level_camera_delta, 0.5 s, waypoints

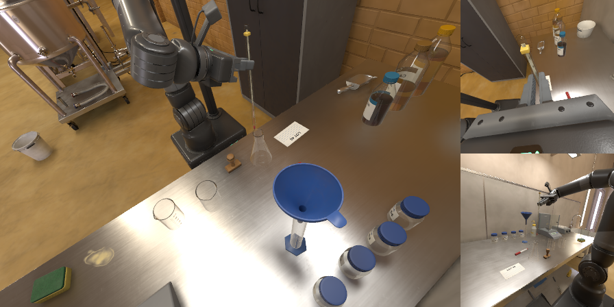R -8 251 473, 68 45 58, 65 0 -76, 10. Camera 652, -14 76 63, 98 18 0

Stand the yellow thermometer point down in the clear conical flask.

R501625513504500496498
